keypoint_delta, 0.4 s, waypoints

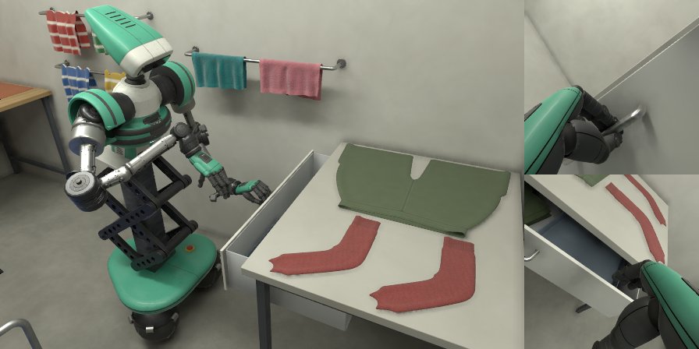R -185 700 1132, 0 100 0, 88 0 -47, 96, tips 15 -12 123, 21 106 124, 4 106 125, -13 107 122, -28 104 102. L -16 870 1282, 73 56 -39, -49 83 27, 0, tips 16 -43 123, 22 -51 125, 6 -46 123, -12 -49 122, -28 -57 110. Base. Camera 976, -2 50 87, 100 4 0

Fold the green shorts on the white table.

R498499501500500500500499500 L453498522501499500501499500t505462476i497525487m499507495r501506497l500505499
